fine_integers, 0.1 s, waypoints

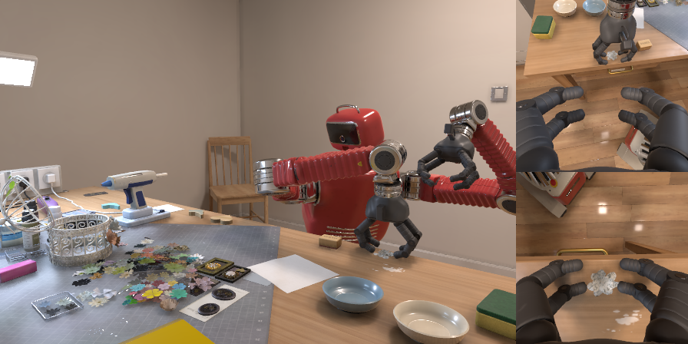R 665 -120 -2, -9 8 -99, 71 71 0, 47, tips 18 -32 131, 18 31 131, -18 30 130, -18 -30 130. L 593 53 146, 38 -55 -74, -82 -57 0, 48, tips 18 32 131, 18 -32 130, -18 -32 130, -18 32 130. Camera 1475 -532 331, -98 12 -16, 12 99 0
66473,-12024,-198,-11556,-28008,-657,4694,1842,-3186,13081,1842,3108,13072,-1842,2953,12997,-1842,-2998,13004,59252,5285,14645,23612,-12280,9050,4770,1843,3176,13108,1842,-3194,13022,-1842,-3194,13022,-1842,3194,13022

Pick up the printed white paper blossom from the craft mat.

66530,-12227,1504,-11535,-28036,-785,4812,1842,-3163,13084,1842,3226,13081,-1842,3483,13097,-1842,-3225,13102,59222,5327,14600,23623,-12269,8935,4874,1842,3179,13099,1842,-3243,13047,-1842,-3243,13047,-1842,3244,13047
